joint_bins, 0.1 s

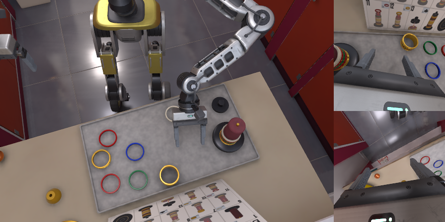R joints -14 131 21 116 -53 75 -146, 360 -299 1092, 0 0 -100, 0 100 0, 110. L joints 75 53 -95 108 30 -60 -102, 552 235 899, 71 4 -71, 6 -100 0, 76. Torso joints 417. Base. Camera 794 137 1738, -39 2 -92, 4 100 1

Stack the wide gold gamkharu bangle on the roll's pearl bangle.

128 128 128 128 128 128 128 255 129 113 129 110 132 129 125 176 128 128 128 128
